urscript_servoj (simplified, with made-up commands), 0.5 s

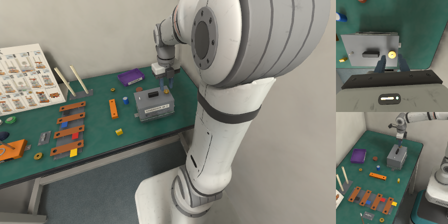R joints 5 3 113 0 64 169, 465 -36 147, 1 -1 -100, 11 -99 1, 35. Torso joints 348. Camera -5 124 555, 60 -22 -77, -34 -94 0
servoj([0.0872, 0.0437, 1.9727, -0.0055, 1.1163, 2.9477])
rq_move(175)
set_torso([0.348])

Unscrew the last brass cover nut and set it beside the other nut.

servoj([0.0868, 0.0584, 1.9930, -0.0066, 1.0814, 2.9462])
